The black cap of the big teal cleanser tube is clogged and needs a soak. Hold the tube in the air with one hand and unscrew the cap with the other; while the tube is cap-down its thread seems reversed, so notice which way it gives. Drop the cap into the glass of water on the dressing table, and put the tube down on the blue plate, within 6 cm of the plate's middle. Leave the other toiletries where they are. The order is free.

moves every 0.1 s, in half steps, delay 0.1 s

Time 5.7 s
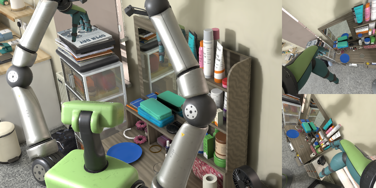C528 R509635575500600500540500592096t515488623i521606624m504606625r487607622l472604602e526648500 L430635639499600500459500409096t515512623i521394624m504394625r487393622l472396602e374654594

hold
R500504502501500504500t500506501i500494501m500494500r500494500l500496502 L505502503500500498500
R501510504504500507500t500511501i500489501m500488500r500488500l500491504 L512506505499498494500
R504518509505500513500t500508501i500493501m500488500r500488500 L523512511500496490500
R508526515508500523500t500506500i500495500m500495500r500495500 L533516517499494486500
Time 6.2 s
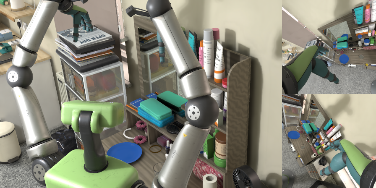C528 R509636576497600502540499592086t515496624i521597626m504598625r488598622l472598605e527649500 L432636640502600500460500408096t515512623i521394624m504394625r487393622l472396602e374655594

R509538520512498530500t500502500i500499500r500497500l500498502 L545522524497492480500
R513550526515498537500t500513501i500493501m500498500 L559528531496490474500
R511554528515498544500t500502500i500499500e588560490 L566534533497488470500
R512558530516498548500t500508500i500496500 L570536534496486468500e489520523
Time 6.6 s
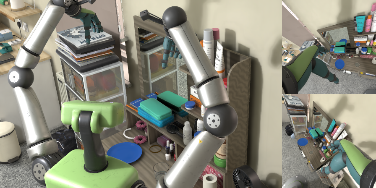C528 R510645581473596511539500592074t515504625i521592626m504594625r488593622l472595607e540655497 L443641645518598498467504406096t515512623i521394624m504394625r487393622l472396602e374658599

R510560531516498550500t501518499i500491500m500494500 L570536534496488468500e493520522
R509560529514498548500t500496500i500500499m500499500 L570536532496488468500e496520526
R510562531512496549500m500501500 L571538536496486468500e498522527
R510562533512496549500 L569536537496488468500e502520524
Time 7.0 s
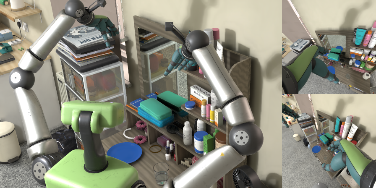C528 R511657588441578520536504593064t515510625i521588626m504590625r488593622l472594607e557671494 L460649653541591498478508403096t515512623i521394624m504394625r487393622l472396602e372662604

R510564531511496551500t500495499 L570538534496488468500
R507562529508496549500 L570538532496486468500
R506564532508498549500 L572538532496486468500
R506566533506498550500 L572538532498488467500
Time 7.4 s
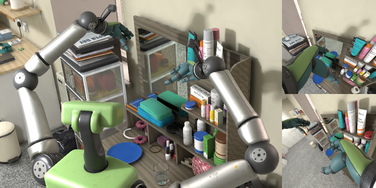C528 R511670595416549523531510595076t515501624i521592625m504592625r488593622l472594607e569687492 L476657660562579500489509401096t515512623i521394624m504394625r487393622l472396602e374666610

R504564532504498550500 L574538531498488467500e519512518
R502564533504498549500 L572540532496488468500e524508515
R501564531504500549500 L573540529496488468500
R499566531502500551500e519588518 L574542531496486468500
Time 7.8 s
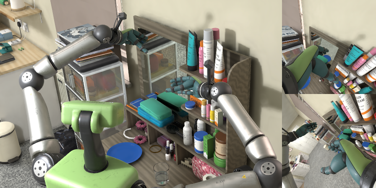C528 R512682602403514522524516596076t515501624i521592625m504592625r488593622l472594607e575703492 L493665667578562505500508400096t515512623i521394624m504394625r487393622l472396602e378669614

R498562532500502549500e516598525 L573540527496486468500
R497560530499502548500e509604529 L570538526497488470500
R496552524500502541500e502596526 L563536520496490474500
R495546522498502535500e497584521 L551530516496490476500
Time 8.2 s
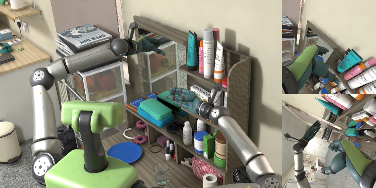C528 R511694609405479523518523596076t515501624i521592625m504592625r488593622l472594607e579723497 L509673673589543511510504401096t515512623i521394624m504394625r487393622l472396602e387671617

R496534516498502525500e496564517 L538522511498492482500
R497522511498502517500 L527514508499496488500
R499512504500500510500 L516508504499498494500
R500506502501500504500 L504502501
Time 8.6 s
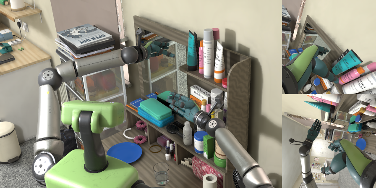C528 R511699612411462525515527595076t515501624i521592625m504592625r488593622l472594607e578737500 L517677675593533514515500401096t515512623i521394624m504394625r487393622l472396602e394672619

R500500500
hold
hold
hold
L511502501501498496500t500497501i500503501m500503500r500503500l500502501
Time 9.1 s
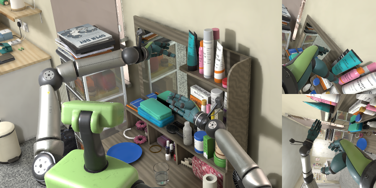C528 R511699612411462525515527595076t515501624i521592625m504592625r488593622l472594607e578739501 L517677675593533514515500401096t515512623i521394624m504394625r487393622l472396602e395673619

L526506504503498489500t500496501i500505501m500505500r500505500l500503502
L547514507503500481500t500495501m500505500r500505500e535534524
L560518510504500474500t500495501i500506500m500505500r500505500e547560540
L564520511503498472500t500494500i500505500m500505500r500505500l500503502e557578546
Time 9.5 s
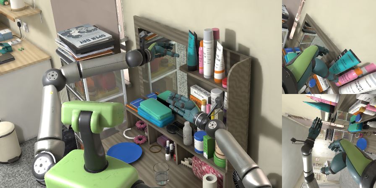C528 R511699612411462525515527595076t515501624i521592625m504592625r488593622l472594607e578739500 L523678676596525515516500401094t515508624i521399625m504398625r488398622l472398604e399676622

L562516509504498474500i500505500m500505500r500505500l500504502e559580539
L554510509505498478500t500496500i500505500m500505500r500505500e554570528
L544506510504498483500t500496500i500505500m500505500r500505500l500502501e547558517
L531504507503498487500t500495500i500505500m500505500r500505500l500502501e535544510
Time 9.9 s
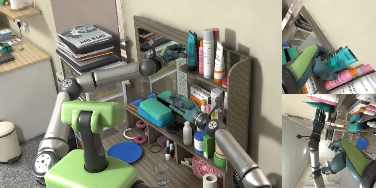C528 R511699612411462525515527595076t515501624i521592625m504592625r488593622l472594607e578739501 L536680678598507517517500401082t515502624i521406625m504404625r488404622l472402606e411692630

L519502503t500495500i500505500m500505500r500505500e522528507
L507500502501500496500t500495500i500505500m500505500r500505500l501503501
L502500500t500495500i500505500m500505500r500505500l501504502
Lt500496500i500505500m500505500r500505500
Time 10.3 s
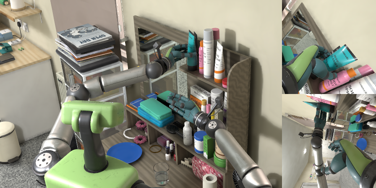C528 R511699612411462525515527595076t515501624i521592625m504592625r488593622l472594607e578739501 L541681679598500518518500402069t515496624i521412625m504411625r488410622l472404607e417698631

Lt500496500i500505500m500505500r500505500l500504502
Lt500496500i500505500m500505500r500505500l500508501
Lt500496500i500505500m500505500r500505500l500507501
Lt500496500i500505500m500505500r500505500
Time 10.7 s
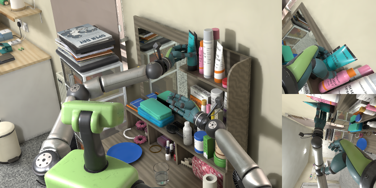C528 R511699612411462525515527595076t515501624i521592625m504592625r488593622l472594607e578739501 L541680679598499517517500402058t515491624i521419625m504417625r488417622l473411609e417699631

Lt500496500i500505500m500505500r500505500l500504500
Lt500496500i500501500m500505500r500505500l500505500
Lt500501500m500505500r500505500l500505500
Lt499500500m499500500r500505500l500505500
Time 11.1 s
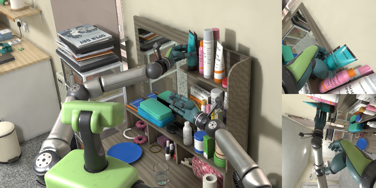C528 R511699612411462525515527595076t515501624i521592625m504592625r488593622l472594607e578739501 L541681679598499517517500402051t515488625i521422626m504423625r488423622l473418609e417699631

Lt501484498i500509499m500503499l500506500
Lt502467493i500516497m500507498
Lt504457487i500522495m501511497r500505499
Lt503459488r500506499
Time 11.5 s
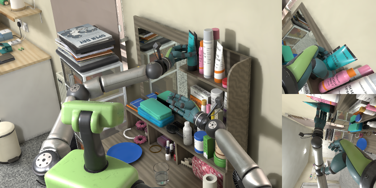C528 R511699612411462525515527595076t515501624i521592625m504592625r488593622l472594607e578739500 L541680679598500517517500402048t515487624i521423625m504424625r488425622l473425609e417699631

Lt503459487i499525494m500513496l500503500
Lt503459487
hold
R500502500 Lm501513497r501507498
R499506502499500504500 L498494499
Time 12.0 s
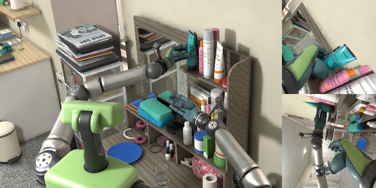C528 R511699612411462525515527595076t515501624i521592625m504592625r488593622l472594607e578739501 L541680679598500517517501402047t516485624i521423625m504424625r487425622l473428609e417699631

R497510505499502511500 L493490496e493504504
R496520509498502517500e491546513 L482482492e485510508
R493528514499504523500e485566516 L470482489e476516510
R492538518499506529500e478582520 L459480485e466522514
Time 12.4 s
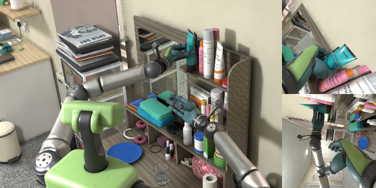C528 R511702613414456526514529595076t515501624i521592625m504592625r488593622l472594607e577744502 L539679677598500517517500402047t516486624i521423625m504424625r488426621l473428609e415699632

R490542519498506535500e470590520 L452482479498500500500e461530516
R491546521497508540500e462592522 L446492472496502499500e455540517
R489546523496508542500 L442506465493506498500e451552518
R487548524497510544500 L440522457489508497500e447556517
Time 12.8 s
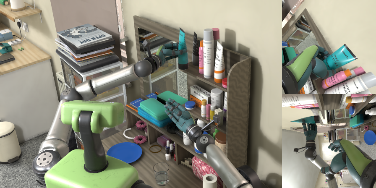C528 R510710617429436530510533594076t515501624i521592625m504592625r488593622l472594607e571762506 L529675673599500517517499401047t516486624i521423625m504424625r488426621l473428609e407706636

R485546522498512542500 L444536450484510496500t502458487r500505499e448558513
R485546522498512542500 L450550440478514493500e447562509
R485546522498512542500 L451558434473518490500e450570506
R485544522497514540500 L453562433471518491500e459586502
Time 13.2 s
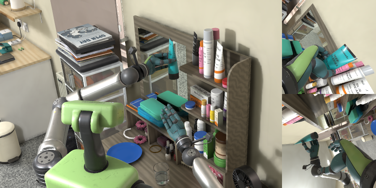C528 R508719623456418536506537593076t515501624i521592625m504592625r488593622l472594607e557783511 L517683662599498510510487401047t516486624i521423625m504424625r488426621l473428609e396718639

R486538520498514535500 L457560436473518492500e467584498
R490534517498512532500 L465554443476516494500e474578494
R489528515498510527500 L471542456480514495500e478560493
R494518510500506518500 L482530467486510495500e484542494
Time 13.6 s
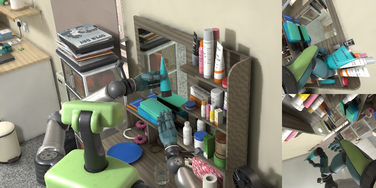C528 R507727627483410540504540592076t515501624i521592625m504592625r488593622l472594607e536800515 L506695648600493499497467406047t516485624i521423625m504424625r487426621l473428609e388736638

R495512505501504512500 L488520478491506496500e490528494
R499504502 L495510489e497514497
L499504496498502500500t501459487
hold
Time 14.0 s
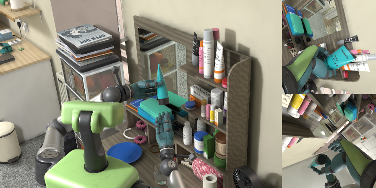C528 R506730629494409540504540592076t515501624i521592625m504592625r488593622l472594607e525805516 L503699643599490494491460409047t516485624i521423625m504424625r487426621l473428609e385742637

hold
R499494502498500500500t500504500i500495500m500497500r500497500l501492502
R497488505t500506500i500493500m500495500r500495500l501490502
R496478509500500502500t500506500i500493500m500495500r500495500l500491501
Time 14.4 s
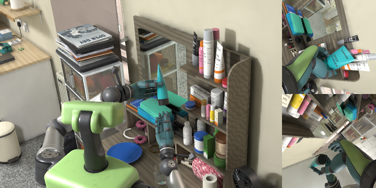C528 R506730629494409541504541591074t515502624i521591625m504592625r488592622l472593608e526804517 L503699643599491494491460409047t515486624i521423625m504424625r487425621l473428609e385742637

R495470514500502502500t500506500i500494500m500495500r500495500l500494500
R494466518499502502500t500505500i500494500m500495500r500495500l500495500
R496464517t500505500i500494500m500495500r500495500l500494500
R497468513499500502500t500505500i500495500m500495500r500495500l500494500
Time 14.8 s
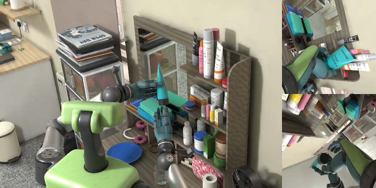C528 R505724632496409541504541591059t515509624i521582625m504585625r488586622l473582609e530800523 L503699643599491494491460409047t515486624i521423625m504424625r487425621l473428609e385742637

R499476511t500505500i500495500m500495500r500495500l500495500
R498482509t500504500i500495500m500495500r500495500l500495500
R499490504t500504500m500495500r500495500l500495500
Rt500504500i500496500m500495500r500495500l500495500
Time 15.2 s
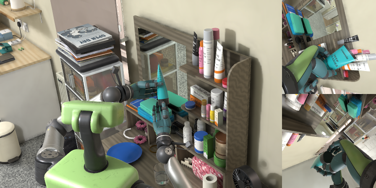C528 R505718635497409542503542591047t515515624i521575625m504579625r488579622l473575609e533796528 L503699643599491494491460409047t515485624i521423625m504424625r487425621l473428609e385742637

R500498500t500504500i500496500m500495500r500495500l500495500
Rt500499500i500501500m500495500r500495500l500495500
Rm500495500r500495500l500495500
Rm500495500r500495500l500495500 L500500500
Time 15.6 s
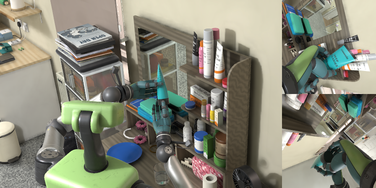C528 R505717635497409542503542591042t515516624i521573625m504573625r488573622l472568609e534795528 L503699643599491494491460409047t515485624i521423625m504424625r487425621l473428609e385742637

Rm500495500r500495500l500495500
Rt500502500m500499500l500498500
Rt501516497i500493499m500496498l500506500
Rt502528494i500487498m500493497
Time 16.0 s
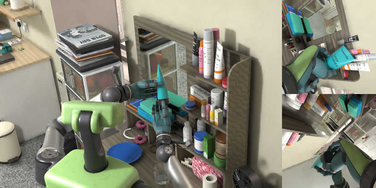C528 R505717635496409542503542591041t515516624i521575625m504569626r488567622l472563609e534795528 L503699643599491494491460409047t515485624i521423625m504424625r487425621l473428609e385742637

Rt501519497i500492499m500494498
Rt502520496i499490498m500492497
Rt502523494i499487497m501490496 Lt504459487
Rt502525494i499486497m501489496
Rt503529492i499484496m501488496
R500500500500502500500t504534489i499481495m501487495
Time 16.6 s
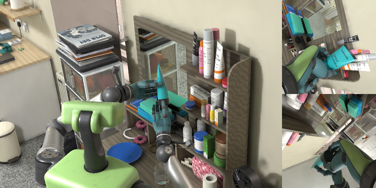C528 R505717635496409542503542591037t515520624i521573625m504570626r488567622l472569609e534795528 L503700643599491494491460409047t514485624i521423625m504424625r487425622l473428609e385742637

R500500500501508496500t505535488i499480495m501486495
R500500500502518491500t505537487i499477494m501483495r500499500l500498500e494500508
R500500500502534485500r500497500l500497500e489498515
R500500500502550477500e472504521
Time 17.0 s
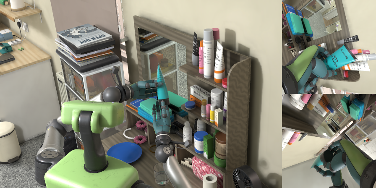C528 R505717635496409541511541591034t515522624i522573625m504569626r488566622l472569609e533795529 L503700643599491494491460409047t514485624i521423625m504424626r487425622l473428609e385742637

R500498498503564470500e451510529
R500498498503578464500e441510535
R500498498505586462500t497533487i499476493m501488495e442502539
R499498496504590460500e451492543
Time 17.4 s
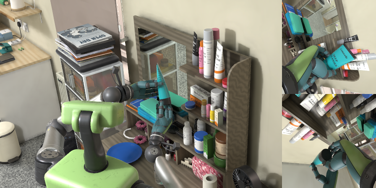C528 R505717635496409542559532575029t523525624i521574626m504564625r488564622l472566609e524797535 L504699643599490493490460409047t515485624i521423626m504424626r487425622l473428609e385742637

R499498496506592457500t489531488i500474492m501492496e466480546
R497498497505594455500e495458555
R497500497505594455500t485529488i501470491m501499499e521438561
R499498496507594455500e529430559
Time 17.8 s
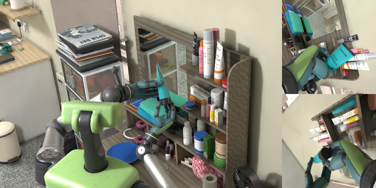C528 R504718635496410543598506520025t522528623i520576626m504559623r488564622l472566609e518792545 L503699643599490493489460409046t519485624i520423626m504425625r487427621l473428609e385743637

R499498496507594455500e526430553 Lt497458487
R498500499505594455500t501528489i498471491m501494498e519434545
R498500500503592456500e516446533
R498500500503590456500t506528490i497473491m501492498e516458523
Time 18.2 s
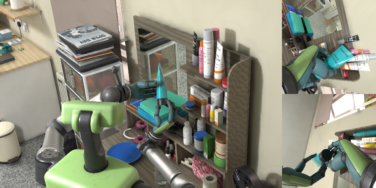C528 R504718634497409542584475452026t509528623i523574626m503563624r488564622l472566609e524778556 L503700643599491493490459409046t519485624i520423626m504425625r488428621l473428609e385742637

R498500500503590456500e522464513 Lt496459487
R498500500505592455500t507529489m501493498e532468504
R500500500504592458500e542474494
R500500502503592456500t507530488m501495498e553478481
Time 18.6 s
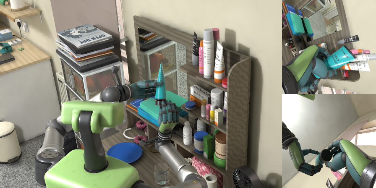C528 R504718634497409542523459412026t510527623i523573625m503562624r488564622l472566609e528770559 L503699643599491494490460409047t516485624i520423626m504425625r487427621l473428609e385742637

R500500502503592456500e563480470 Ll500502500
R500500502503592456500e570482460
R500500502503592456500t506528490i497475492m501497500e574484449
R500500502504590458500t505520494i498479494m501499501e570488441
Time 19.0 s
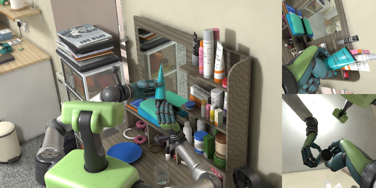C528 R504718635497409542449466422026t512527623i523574625m503561623r488564622l472566609e542766553 L503699644599491494491461409047t513486624i520424626m504424625r488425621l473426609e385742637

R502500501503592456500t505523492i498476493e568492434 Lt505458488i500523494l500503500
R502500501503592456500t504527490i499474492m501498500e561496429
R503500503503590456500t504531488i498472491m501496499e547504433
R501500504502590456500e534516436 Lt508458487l499504500
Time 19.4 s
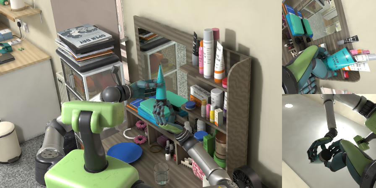C528 R504718634497409541404492475027t514526623i522574625m504562624r488564622l472566609e556764538 L503699644599491494491461408047t510486624i521424626m505424625r488424622l473425609e385742637

R502500501502592458500t505531488e514534441
R502500501503586460500
R502504501502572467500 Lt510458487m499514496
R502506501500554475500
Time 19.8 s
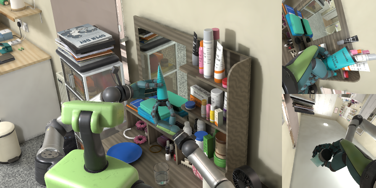C528 R504718634496409541411521540027t515526623i520574625m504561624r488564622l472566609e559772526 L503699644599491494491461408047t510486624i522424626m505424626r488423622l472426609e385742637

R504508499499530488500
R504508499499512496500 Lt511458487l500504500
R502506500
Rt501524492i500476493m501500500 Li499524494l501501500
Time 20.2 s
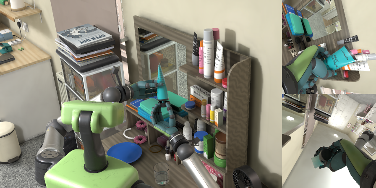C528 R505720634496409541428531562027t516526623i520574625m504561624r488564622l472566609e553782523 L503700643599491494491461408047t515486624i521424626m504425625r487426621l472429609e385743637

Rt500520494i500478494m500502501 Ll501499500
L500498500498500500500
hold
Rt503521494m500503500 Lt505458487l500502500
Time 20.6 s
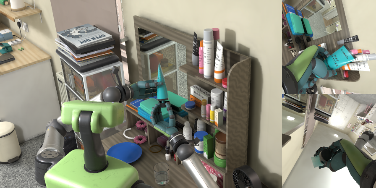C528 R504720634496409541428531562028t514526624i521574625m504563625r488564622l472566609e553782523 L503700643599491494491460409047t516486624i520423626m504425625r487426621l473429609e385742637

Rm500505499
Rm501506499
Lt502458487l500499500
Rm500499500
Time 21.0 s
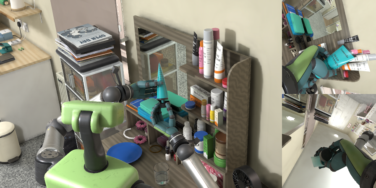C528 R505720634497409541428531562030t514526624i521574625m504567624r488564622l472566609e553782523 L503699643599491494491460409047t518486624i520423626m504425625r487427621l473431609e385742637

Rm499497501
Lt501458487
hold
hold
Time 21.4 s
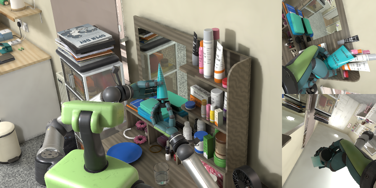C528 R505720634497409541428531562030t514526624i521574625m504566625r488564622l472566609e553782523 L503699643599491494491460409047t517486624i520423626m504425625r487427621l473429609e385742637

hold
R500504498
R499510494 L500500500
R497518488498500500500 L500502500t501458487
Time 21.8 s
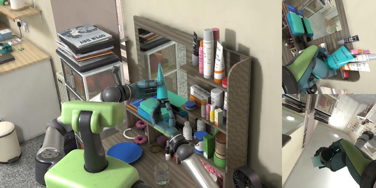C528 R504720634497409541428531562030t514526624i521574625m504566625r488564622l472566609e552782523 L503699643599491494491460409047t517486624i520423626m504425625r487427621l473429609e385742637

R497526486496500501500 L499506502500500502500
R495536489491502504500 L492514510501500506500
R492542492483502508500 L488526517500502510500
R491548498476502512500 L480544528502502516500
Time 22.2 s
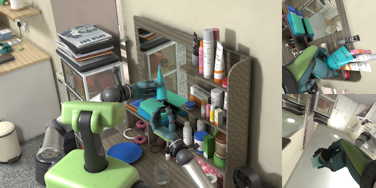C528 R504726632498411545428532562030t514526624i521574625m504566625r488564622l472566609e551786519 L503701644600493494492460409047t516486624i520424626m504425625r487426621l473429609e384742637

R493552506471502515500 L476558535501502522500
R493556514464504519500 L470570545503504528500
R492554518458504523500 L465578550504504532500e450490490
R493554520456504523500 L464582552502504534500
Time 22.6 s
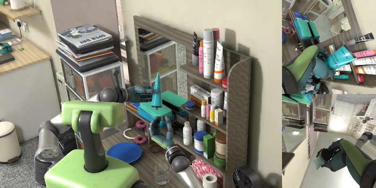C528 R503737633509423563425537555030t514526624i521574625m504566625r488564622l472566609e544794514 L498714652599509492496461408047t516486624i520424626m504425625r487426621l473429609e376743635

R493554522456506521500e434540508 L464584552502506534500
R495554522458506521500e434536514 L465582550504506534500
R493554522458504523500 L464586552504504534500t501458487
R493552522456504523500e465508525 L464586552502504534500
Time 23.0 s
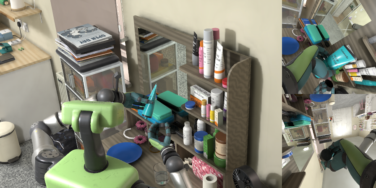C528 R502750639522449583421540546030t514526624i521574625m504566625r488564622l472566609e531802516 L490733663593534488502463407047t516486624i520424626m504425625r487426621l473429609e367742633

R495550522456506521500e491492531 L465584552502504534500
R495550522458506521500e513480534 L467584549504506534500
R495552522458506521500e524472537 L467584549504506532500
R497550521458506521500e530464540 L467584549504506532500
